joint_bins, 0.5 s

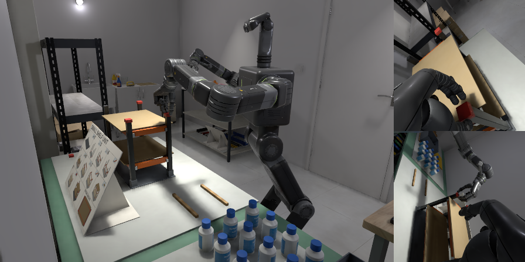R joints 134 103 -103 109 -39 83 101, 303 -374 409, 46 30 -84, -6 95 30, 96, tips 15 -12 123, 23 106 124, 7 106 125, -10 40 66, -21 39 59. L joints 89 40 -72 106 92 -70 4, 442 59 327, 1 1 -100, -45 89 0, 32, tips 15 -23 125, 24 -70 125, 6 -70 125, -10 -41 65, -21 -39 59. Torso joints 388. Base. Camera 463 1211 598, -12 -95 -30, -99 13 0

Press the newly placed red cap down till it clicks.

128 128 128 128 128 128 128 255 128 128 128 128 128 128 128 128 128 128 128 128 128 128 128 125 129 127 129 126 130 128 85 128 128 128 128 128 128 128 128 128 128 128 128 128 128 128 128 128 128 128
